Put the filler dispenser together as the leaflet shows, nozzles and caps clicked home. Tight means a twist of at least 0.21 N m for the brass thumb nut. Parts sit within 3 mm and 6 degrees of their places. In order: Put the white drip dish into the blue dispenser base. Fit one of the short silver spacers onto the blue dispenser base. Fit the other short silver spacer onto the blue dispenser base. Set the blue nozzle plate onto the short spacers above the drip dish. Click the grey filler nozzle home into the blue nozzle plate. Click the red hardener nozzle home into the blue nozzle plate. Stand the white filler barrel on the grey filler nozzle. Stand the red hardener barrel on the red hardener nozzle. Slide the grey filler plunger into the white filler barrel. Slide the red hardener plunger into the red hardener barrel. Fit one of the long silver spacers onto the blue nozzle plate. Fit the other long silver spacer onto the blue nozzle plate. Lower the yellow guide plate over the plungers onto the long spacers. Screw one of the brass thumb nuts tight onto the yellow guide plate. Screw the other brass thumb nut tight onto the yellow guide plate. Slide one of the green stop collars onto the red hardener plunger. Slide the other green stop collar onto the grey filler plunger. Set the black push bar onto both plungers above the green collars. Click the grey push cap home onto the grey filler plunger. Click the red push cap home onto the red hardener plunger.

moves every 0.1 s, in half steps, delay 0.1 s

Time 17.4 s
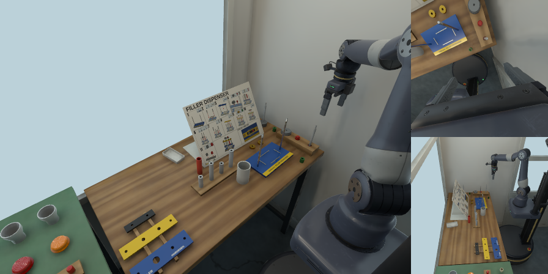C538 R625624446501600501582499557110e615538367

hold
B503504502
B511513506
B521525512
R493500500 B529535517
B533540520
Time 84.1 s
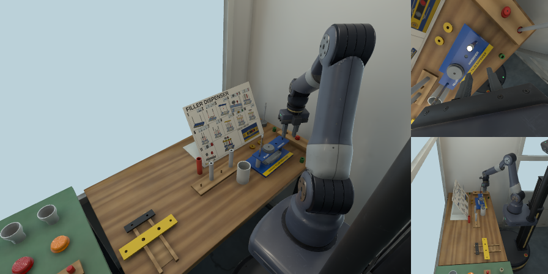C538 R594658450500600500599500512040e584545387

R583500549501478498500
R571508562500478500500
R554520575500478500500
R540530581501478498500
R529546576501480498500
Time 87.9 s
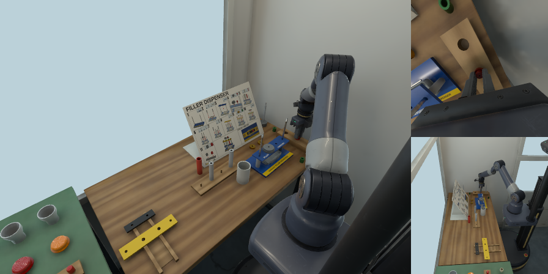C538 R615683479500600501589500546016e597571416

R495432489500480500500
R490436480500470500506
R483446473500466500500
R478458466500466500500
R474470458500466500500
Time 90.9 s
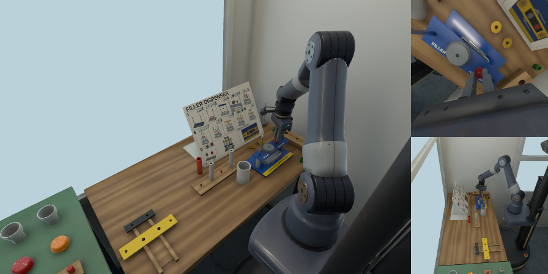C538 R580670457500600501484499599016e579551397

R500520500
R500512500
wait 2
R500510497
R500516497
R500522497
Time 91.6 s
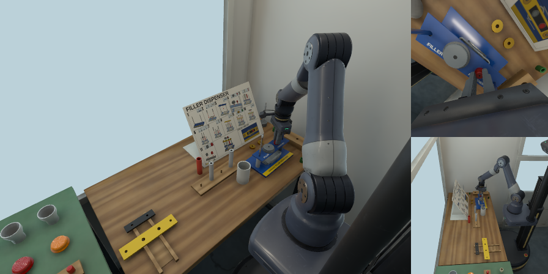C538 R580673457500600502484498599016e579552400

R500528497
R500530500
R500532500
hold
R500530500
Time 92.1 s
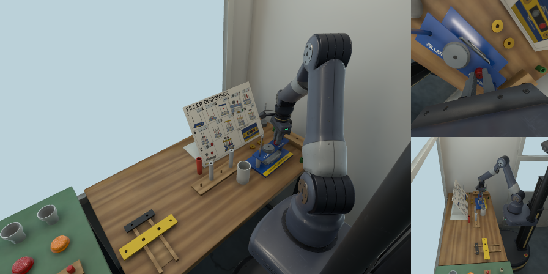C538 R580673457500600502484499599016e579553400

R500522500
R501514498
R501508498
R501502498
R500500500
hold
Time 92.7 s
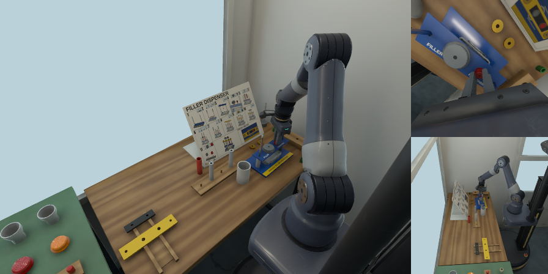C538 R580673457500600501484499599016e579552400

hold
R501500498500500500516
hold
hold
hold
R498482499500500500540
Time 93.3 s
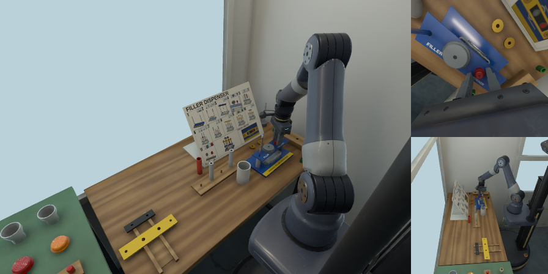C538 R580673457500600501484499599032e579552400

R497448498500500500540
R493418492500500500537
R486404485
R475404477
R460410466
